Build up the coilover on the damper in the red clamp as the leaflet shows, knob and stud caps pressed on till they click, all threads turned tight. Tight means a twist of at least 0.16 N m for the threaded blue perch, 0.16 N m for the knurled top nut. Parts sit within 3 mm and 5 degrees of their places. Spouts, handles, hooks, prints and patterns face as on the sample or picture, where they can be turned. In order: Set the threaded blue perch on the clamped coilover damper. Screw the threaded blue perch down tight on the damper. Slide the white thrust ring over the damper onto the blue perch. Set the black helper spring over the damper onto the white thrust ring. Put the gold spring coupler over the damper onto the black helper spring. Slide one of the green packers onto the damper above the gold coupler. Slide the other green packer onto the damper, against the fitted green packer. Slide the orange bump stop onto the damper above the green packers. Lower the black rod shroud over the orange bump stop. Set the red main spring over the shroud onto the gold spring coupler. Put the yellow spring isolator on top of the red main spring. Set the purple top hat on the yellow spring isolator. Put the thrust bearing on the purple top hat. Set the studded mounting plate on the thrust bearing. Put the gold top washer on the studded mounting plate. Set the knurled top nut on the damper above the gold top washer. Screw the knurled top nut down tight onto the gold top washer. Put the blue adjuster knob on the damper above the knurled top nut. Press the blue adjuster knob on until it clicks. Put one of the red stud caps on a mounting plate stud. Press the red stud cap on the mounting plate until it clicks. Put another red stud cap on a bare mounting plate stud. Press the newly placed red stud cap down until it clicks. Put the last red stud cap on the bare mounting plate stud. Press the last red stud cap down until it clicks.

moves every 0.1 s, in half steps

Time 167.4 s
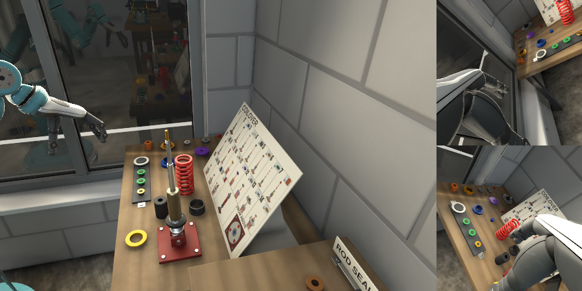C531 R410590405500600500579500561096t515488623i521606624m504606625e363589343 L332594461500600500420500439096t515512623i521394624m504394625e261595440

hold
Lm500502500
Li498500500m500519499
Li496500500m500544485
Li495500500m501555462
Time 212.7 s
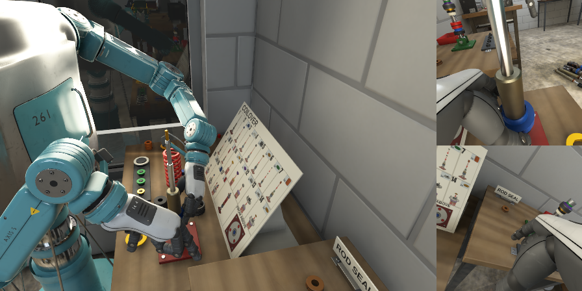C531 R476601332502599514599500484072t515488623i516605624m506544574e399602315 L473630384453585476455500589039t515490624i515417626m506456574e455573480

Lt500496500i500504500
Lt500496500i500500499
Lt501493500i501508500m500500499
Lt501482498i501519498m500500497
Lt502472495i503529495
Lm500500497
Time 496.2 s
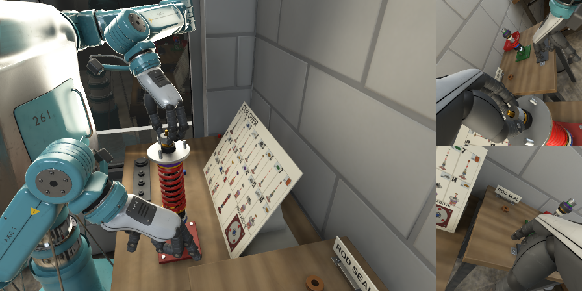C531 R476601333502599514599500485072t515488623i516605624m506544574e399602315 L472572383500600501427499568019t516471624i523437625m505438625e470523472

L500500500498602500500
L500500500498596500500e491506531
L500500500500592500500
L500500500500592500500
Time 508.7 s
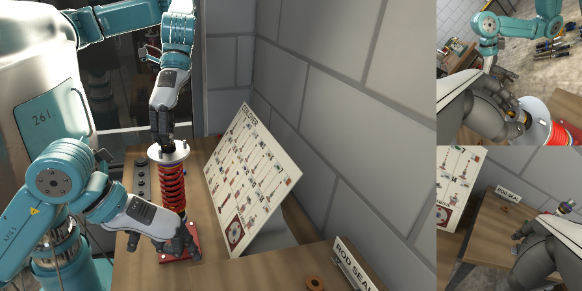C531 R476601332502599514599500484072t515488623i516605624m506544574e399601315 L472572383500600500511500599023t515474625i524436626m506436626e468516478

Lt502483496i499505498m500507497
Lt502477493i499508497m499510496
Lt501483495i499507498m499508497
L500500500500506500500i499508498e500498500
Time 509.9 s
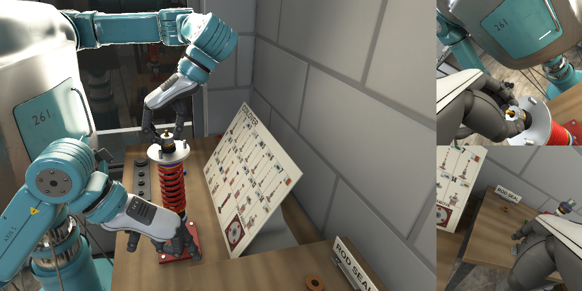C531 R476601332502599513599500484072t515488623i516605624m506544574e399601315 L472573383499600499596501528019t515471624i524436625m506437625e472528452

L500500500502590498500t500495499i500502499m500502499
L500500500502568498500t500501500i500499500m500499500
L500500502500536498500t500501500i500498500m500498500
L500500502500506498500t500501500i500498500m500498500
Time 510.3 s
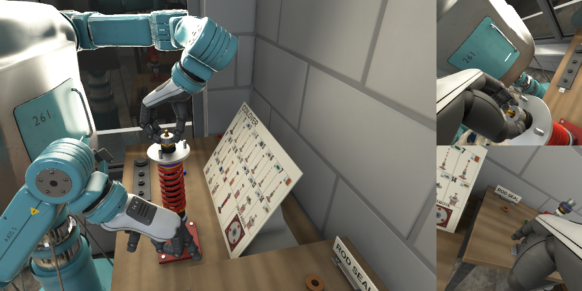C531 R476601332502599514599500484072t515488623i516605624m506544574e399602315 L471573383500600499598500478023t516473624i524435625m506435626e470528439

L500500502502474500500t500502500i500497500m500497500
L500502500502446500500t500505500i500495500m500494500e509498543
L500502500500418500500
L502500502500398498500t500502500m500497500e509496602
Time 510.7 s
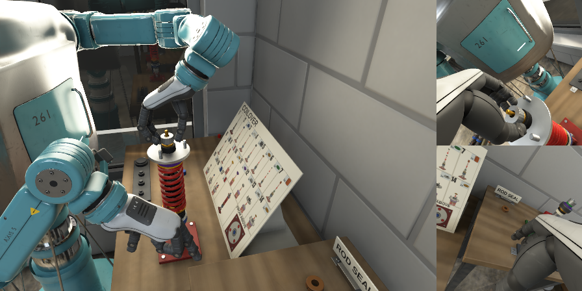C531 R476601332502599514599500484072t515488623i516605624m506544574e399602315 L472573383500600500599500514032t516477625i524430625m506430626e471528448

L500500502500388500500
L500498500498386500500e494484609
L500498500498386500500
L500498500498392500500e481454583
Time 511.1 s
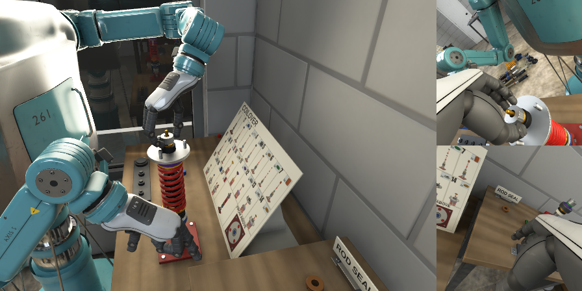C531 R476601332502599514599500485072t515488623i516605624m506544574e399601315 L472573384501600501558499581033t516477625i524429625m506429626e471524469

L500500500498410500500
L500498498496434500500t500496500i500503500m500504500
L498498498498464500500t500494500i500505500m500506500
Li500505500
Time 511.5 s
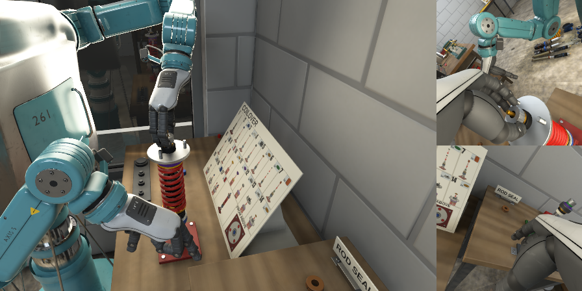C531 R476601332502599514599500484072t515488623i516605624m506544574e399602315 L472573383500600500512500599028t516474625i524432625m506432626e468516477

Lt499495500i500505500m500506500
Lt499500500i500505500m500506500
Li500505500m500501500
Lt500494498i499502499m500503498
Lt501483496i499505498m500507497
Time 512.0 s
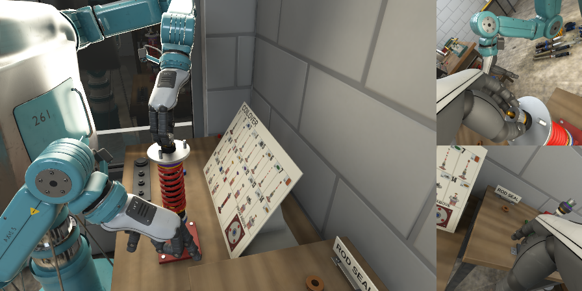C531 R476601332502599514599500484072t515488623i516605624m506544574e399602315 L471573383500600500512500599022t515474625i524437626m506436626e468516477

Lt502476493i498508497m500510496
Lt502482495i499507498m500509497
L500500500500506500500
L500500500500526500500t501483495
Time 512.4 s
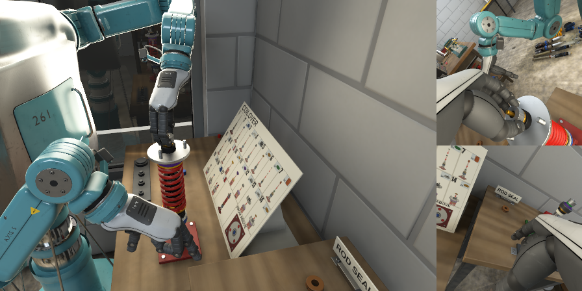C531 R476601332502599514599500484072t515488623i516605624m506544574e399602315 L472573383500600500513500599020t516471624i524437625m507437626e468516477

L500500500500554500500m499509496
L500502500500582500500e517546456
L500502500500602500500
L500500500500612500500t501481494i498509497m500510496
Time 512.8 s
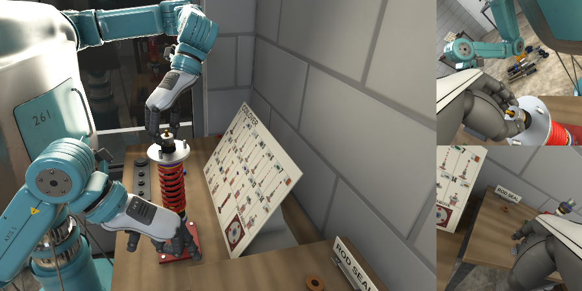C531 R476601332502599514599500484072t515488623i516605624m506544574e399602315 L472573383500600500562500578020t516471624i524436625m506437625e471525469

L500502500500614500500t501479493i498510497m500511496e508518394
L500502500500612500500t501477492i498511496m500512495
L500500500502608498500
L500500500502590498500e488494413
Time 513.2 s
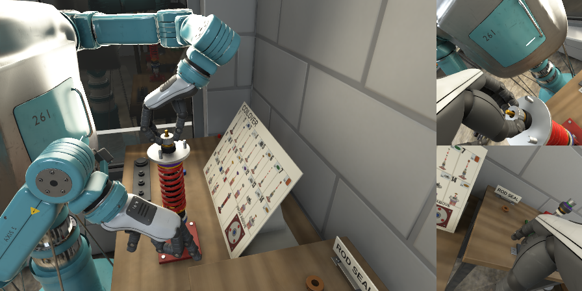C531 R476601332502599513599500484072t515488623i516605624m506544574e399601315 L472573383500600499600501509019t516471624i524437625m507437625e471528447

L500500500502568498500
L500500500502536498500
L500500500502512498500
hold
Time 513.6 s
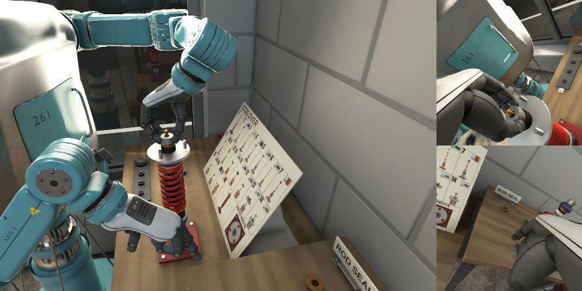C531 R476601332502599514599500484072t515488623i516605624m506544574e399602315 L472573383499600500598501478019t516471624i524437625m507437625e469527438

hold
Lt500485496i499506498m499507497
L500500500500500500500t500496499i500502499m500502499
Lt500501500i500499500m500499500
Lt500501500i500499500
Lt500501500i500498500m500498500
Lt500502500i500498500m500498500
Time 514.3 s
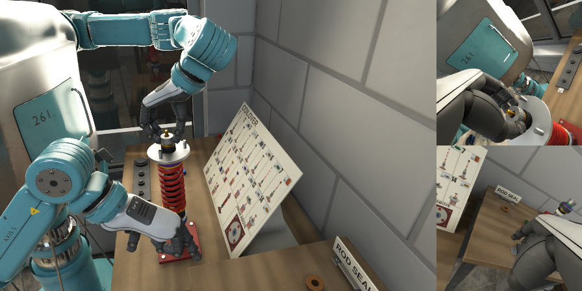C531 R476601332502599514599500484072t515488623i516605624m506544574e399602315 L471573383500600500598500478024t516474625i524434625m506435626e469527438

Lt500505500i500495500m500493500
hold
Lt499502500m500496500
hold
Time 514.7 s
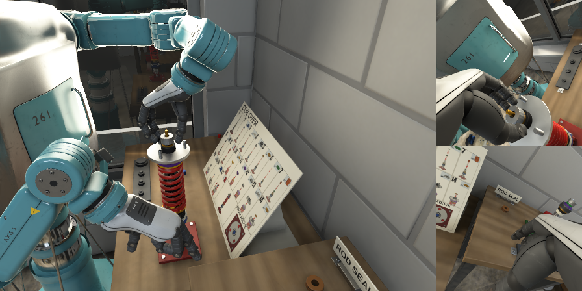C531 R476601332502599514599500484072t515488623i516605624m506544574e399602315 L471573383500600500598500478034t516478625i524430625m506429626e469527438

L500500500500494500500
L500500500500472500500
L500500502500446500500e510500551
L500500502500418500500
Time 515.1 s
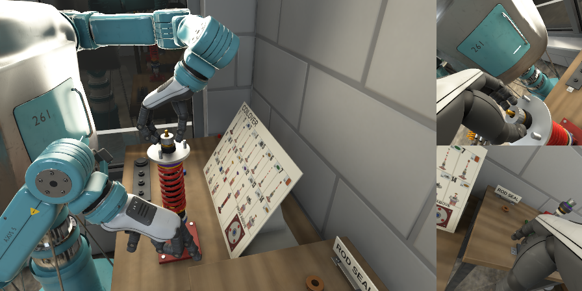C531 R476601332502599514599500484072t515488623i516605624m506544574e399602315 L472573383500600500600500505033t515477625i524430625m506429626e471528443

L500500502500398500500e509498602
L500500500500390500500
L500500500498388500500e494484609
L500500500498386500500
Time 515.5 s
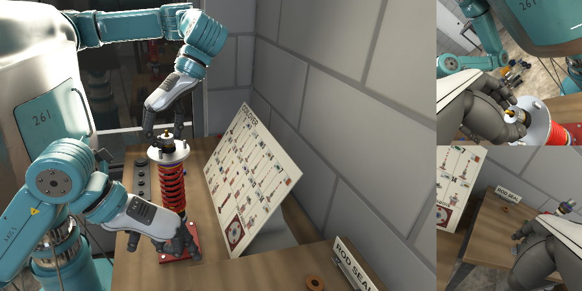C531 R476601332502599514599500485072t515488623i516605624m506544574e399602315 L472573383501600501566499575033t515477625i524430625m506429626e471526464

L500498500498392500500e481456583
L498498500498410500500
L498498498498434500500t500495500i499502501m500504500
L500500498498464502500t500493500i499504501m500506500
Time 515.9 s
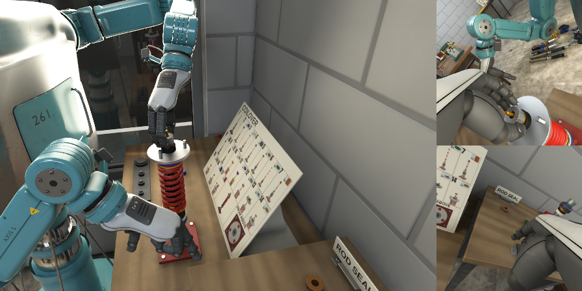C531 R476601332502599514599500484072t515488623i516605624m506544574e399601315 L471573383500600500514500599030t515475625i524430626m506431626e468517477

Lt500493500i500505500m500506500
Lt500499500i500507500m500506500
Li500507499m500506499
Li500504499m500501499
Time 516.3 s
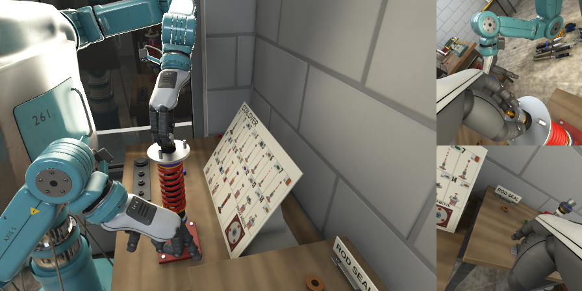C531 R476601332502599514599500484072t515488623i516605624m506544574e399601315 L472573383500600500511500599023t515474625i524436626m506436626e468516478

Lt501488497i499504499m500504498
L500500502t502478494i499507498m499507497
L500500502500504498500t502473491i498510497m499511496
L500500500500524498500i498511496m499511495
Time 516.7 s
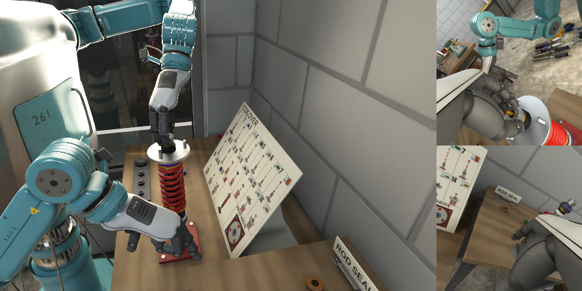C531 R476601333502599514599500484072t515488623i516605624m506544574e399601315 L472573383500600500513500599020t515471624i524437626m506437625e468516478

L500500498500546500500i498512495m500512495e510526481
L500500498500568500500i498512496
L500500500500586500500
L500500500500594500500
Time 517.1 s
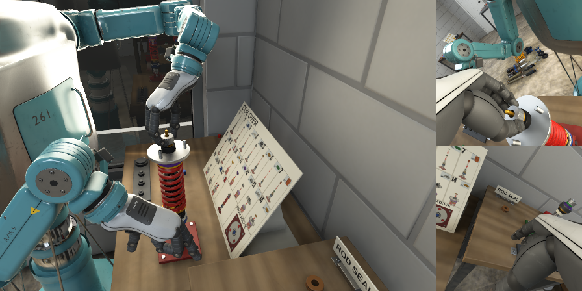C531 R476601332502599514599500484072t515488623i516605624m506544574e399601315 L472573383500600500562500578019t516471624i524437625m506437625e470524471

L500500498500596500500e512522412
L500500498500596500500
L500500500502594498500
L498500500502594498500e493496406
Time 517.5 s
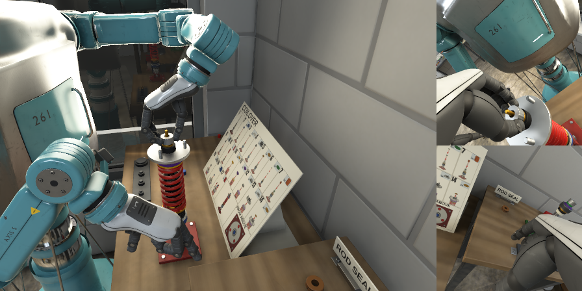C531 R476601332502599514599500484072t515488623i516605624m506544574e399602315 L472573383500600500598500521019t516471624i524437625m506437625e472528452

L498500500500590498500t501483495i499509497m500508497
L500500500500576500500t500495499i500502499m500502499
L500500500502556500500t500501500i500499500m500499500
L500500500502530498500t500501500i500498500m500498500
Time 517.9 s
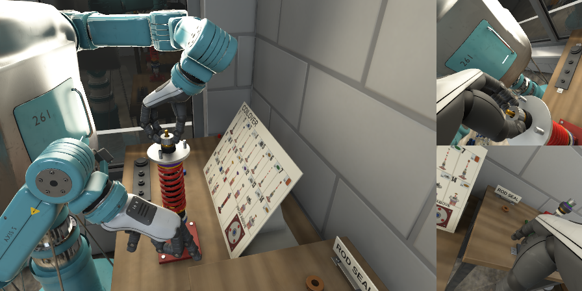C531 R476601332502599514599500484072t515488623i516605624m506544574e399602315 L471573383499600500596501472023t516473625i524435625m506436625e469528438

L500500500502506498500t500501500i500498500m500498500
L500500500500480498500t499501500i500498500m500497500e504494518
L500500500500454498500t499505499i500495500m500494500
L500500502500430500500m500495500
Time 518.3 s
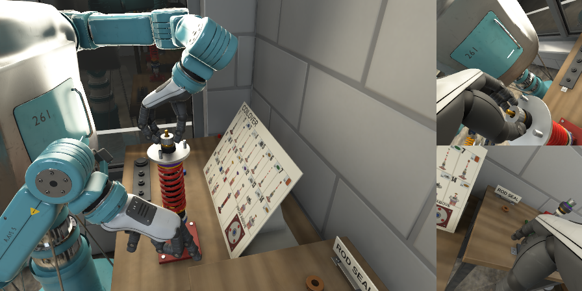C531 R476601332502599514599500484072t515488623i516605624m506544574e399602315 L471573383500600500600500493030t516476624i524431625m506431625e470527441

L500500502500414500500t500503500e513502579
L502500500500406500500
L500500500500404500500t500499500e503492594
L500500500498406500500
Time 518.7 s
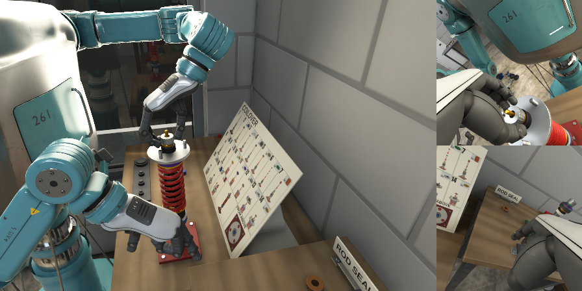C531 R476601332502599514599500485072t515488623i516605624m506544574e399602315 L472573383501600501582499557033t515478624i524430625m506429625e472527458

L500500502498406500500e490478590
L500500502498406500500
L500498500498410500500
L500498498498424502500e483454544
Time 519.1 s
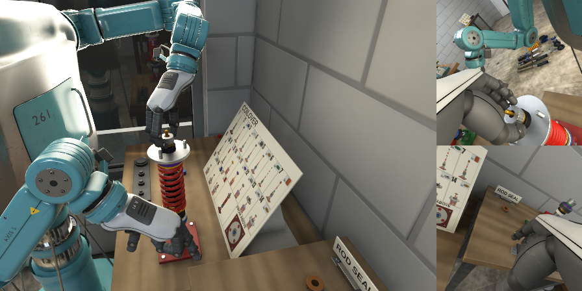C531 R476601332502599514599500484072t515488623i516605624m506544574e399601315 L472573383501600500530500595033t515477624i524430625m506429625e469521474

L500498498498444502500t500497500i499504500m500504500
L500500500500470500500t500496500i499505500m500505500
L500500500500490500500t500496500i500505500m500505500
L500500500t500496500i500505500m500505500
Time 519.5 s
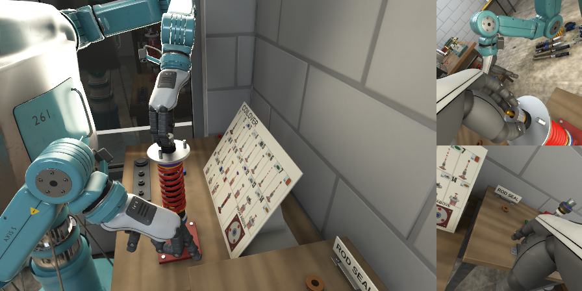C531 R476601332502599514599500484072t515488623i516605624m506544574e399602315 L471573383500600500511500599025t516474624i524434626m506434625e467515477

Lt500501500i500505500m500505500
Li500501500m500503500
Lt500491498i499504499m500504498
Lt501481495i499508497m500507496
L500500502500504500500t502475492i498511496m499510495
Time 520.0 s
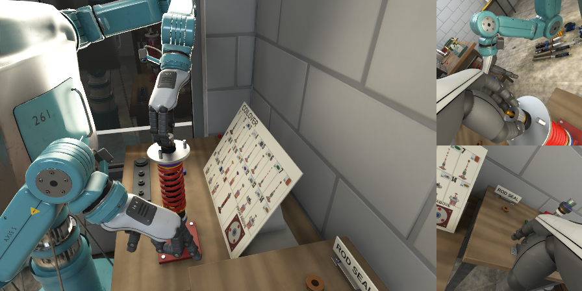C531 R476601332502599514599500484072t515488623i516605624m506544574e399602315 L471573383500600500512500599021t515472624i524437625m507436625e467515477

L500500500500522500500
L500500500500546500500i498511497m499511496
L500500500500570500500t502478493i498512496
L500500500500586500500e518540442
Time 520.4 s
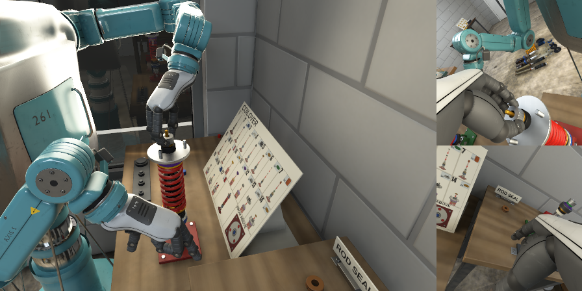C531 R476601332502599514599500484072t515488623i516605624m506544574e399601315 L472573384500600500548500588019t516471624i523437625m505437625e470522474

L500500498500594500500
L500500498500594500500
L500500500500594500500e506512411
L500500500500596498500
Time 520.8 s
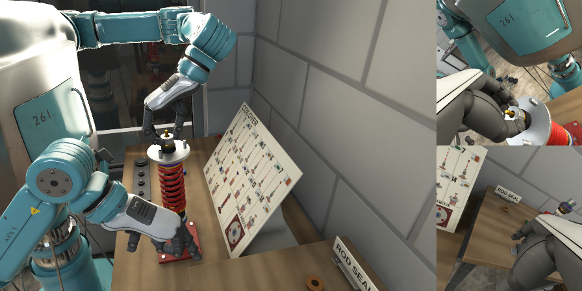C531 R476601332502599513599500484072t515488623i516605624m506544574e399602315 L472573383499600500589501545019t517471624i523437625m505437625e472527457

L500500500500596498500
L500500500502590498500e488494411
L500500500502576498500t499478493
L500500500502556498500
